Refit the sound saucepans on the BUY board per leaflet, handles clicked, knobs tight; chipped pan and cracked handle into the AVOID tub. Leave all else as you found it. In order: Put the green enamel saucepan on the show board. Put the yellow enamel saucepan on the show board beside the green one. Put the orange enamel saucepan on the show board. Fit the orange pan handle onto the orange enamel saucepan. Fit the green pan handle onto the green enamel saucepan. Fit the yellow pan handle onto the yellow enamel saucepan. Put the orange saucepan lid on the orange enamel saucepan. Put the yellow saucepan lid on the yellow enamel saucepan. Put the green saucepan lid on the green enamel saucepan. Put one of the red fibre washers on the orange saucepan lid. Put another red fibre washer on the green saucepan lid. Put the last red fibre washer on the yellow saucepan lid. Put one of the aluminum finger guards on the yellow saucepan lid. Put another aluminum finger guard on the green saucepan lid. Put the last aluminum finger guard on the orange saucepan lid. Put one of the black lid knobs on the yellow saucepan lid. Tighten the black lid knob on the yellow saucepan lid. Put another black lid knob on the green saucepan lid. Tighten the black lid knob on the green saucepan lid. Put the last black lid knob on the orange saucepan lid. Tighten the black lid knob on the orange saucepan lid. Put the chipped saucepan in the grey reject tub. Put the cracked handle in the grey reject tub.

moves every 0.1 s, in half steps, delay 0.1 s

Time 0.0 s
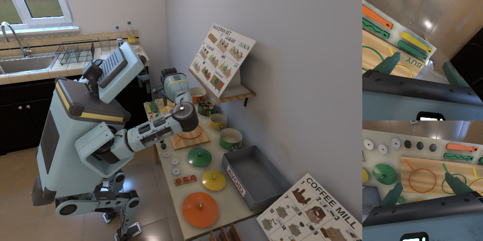C538 R485655475500600500439500579110e505613402 L431670565501600500439501579110e354626565

hold
E509496
E533487
E566473
E599460
E622451
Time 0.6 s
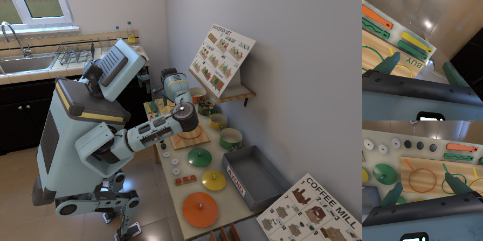C538 R485655475500600500439500580110e505613402 L431670565501600500439501579110e354626565

E631447
E624450
E603458
E569472
hold
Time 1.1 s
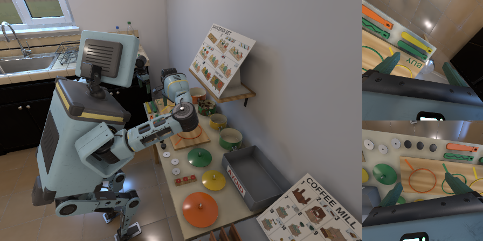C538 R485655475500600500439500580110e505613402 L431670565501600500439501579110e354626565

hold
hold
hold
hold
hold
R501500496500500500460
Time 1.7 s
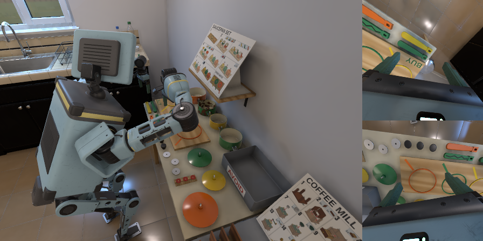C538 R485655475500600500439500579109e505613402 L431670565501600500439501579110e354626565

R503504474500504500500
R507506446500508500500
R513510413500510500500
R516514389500514500500
R517516377500516500500e506514376
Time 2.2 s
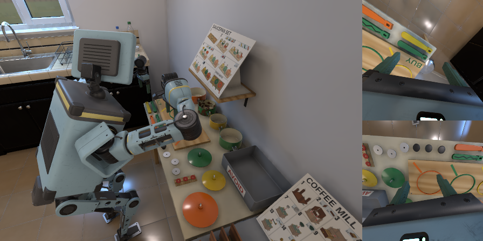C538 R488657454500600501447500585070e509616384 L431670565501600500439501579110e354626565

R518516374498516501500
R518514374499516502500
R518516374499516502500
R518516374498516501500
R518516374498516501500
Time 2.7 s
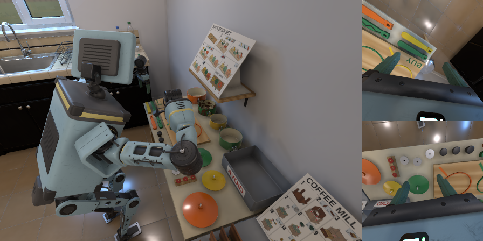C538 R493661423500600501460499591070e503624348 L431670565501600500439501579110e354626565

R518516374498516501500
R518516374498516501500
R516516375498516501500
R516514381498514501500
R513510407498512501500
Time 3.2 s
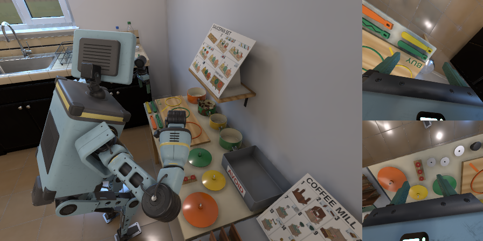C538 R497666387499600501475499597070e481636318 L431670565501600500439501579110e354626565

R509508437498508499500e450528462 Le501500502
R505504467498504499500
hold
R502500499
hold
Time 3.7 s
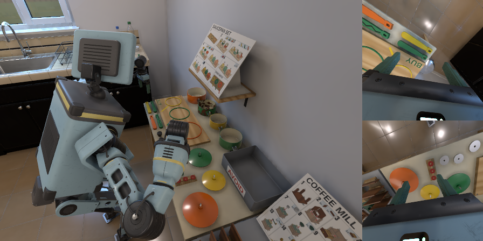C538 R498667381500600500477500597070e474640313 L431670565501600500439501579110e354626565

hold
hold
E493499
E473494
E443488
E410481
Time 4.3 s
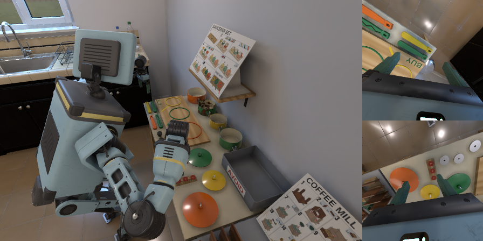C538 R498667381500600500477500597070e474639313 L431670565501600500439501579110e354626565

E381475
E361471
E352469
E355469
E369472
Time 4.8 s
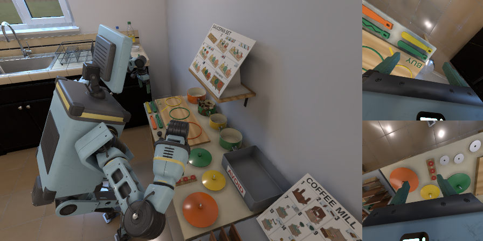C538 R498667381500600500477500597070e475639313 L431670565501600500439501579110e354626565

E392477
E425484
E458491
hold
hold
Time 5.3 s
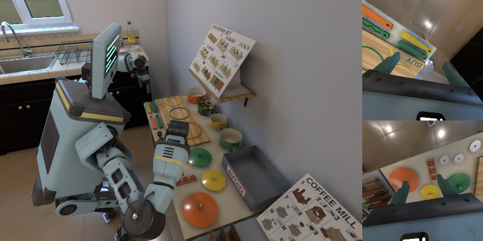C538 R498667381500600500477500597070e475639313 L431670565501600500439501579110e354626565

hold
hold
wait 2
L476498495500500500460
L451498487
L421496480
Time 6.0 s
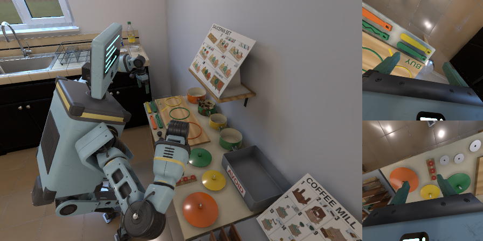C538 R498667381500600500477500597070e475639313 L426669564501600500439501579096e349627565

L397494474
L387494472
L385494470
L383494470
L383494470
